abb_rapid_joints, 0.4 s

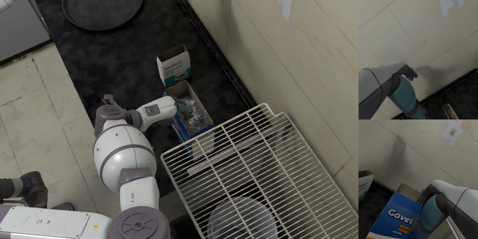R joints 123 38 -127 126 -165 81 -62, 694 -105 215, 39 -5 -92, 91 -11 39, 34, tips 21 30 153, 30 85 154, 5 85 154. L joints 96 34 -44 96 47 -99 40, 834 173 478, 0 0 -100, -100 0 0, 119, tips 21 13 152, 30 -130 154, 6 -130 154. Torso joints 469. Camera 523 -638 1411, 13 40 -91, 89 -45 -7
T_ROB_R: MoveAbsJ [122.9,38.1,-126.6,125.7,-164.6,80.5,-61.9], vmax, fine, tool0;
T_ROB_R: g_MoveTo 33.9;
T_ROB_R: Set_thumb [21.5,30.3,152.7];
T_ROB_R: Set_index [30.1,84.6,154.3];
T_ROB_R: Set_middle [5.5,84.7,154.2];
T_ROB_L: MoveAbsJ [95.7,33.7,-44.1,96.0,47.0,-99.1,39.9], vmax, fine, tool0;
T_ROB_L: g_MoveTo 119.0;
T_ROB_L: Set_thumb [21.4,13.5,151.9];
T_ROB_L: Set_index [29.9,-129.6,153.6];
T_ROB_L: Set_middle [5.8,-130.1,154.5];
Set_torso [468.9];

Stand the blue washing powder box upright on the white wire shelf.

T_ROB_R: MoveAbsJ [126.8,34.6,-132.5,125.2,-163.6,79.2,-56.5], vmax, fine, tool0;
T_ROB_R: g_MoveTo 21.9;
T_ROB_R: Set_thumb [22.1,36.0,151.4];
T_ROB_R: Set_index [30.0,80.2,153.4];
T_ROB_R: Set_middle [5.8,82.0,153.5];
T_ROB_L: MoveAbsJ [95.8,33.8,-44.0,96.0,47.1,-99.2,39.9], vmax, fine, tool0;
Set_torso [467.5];
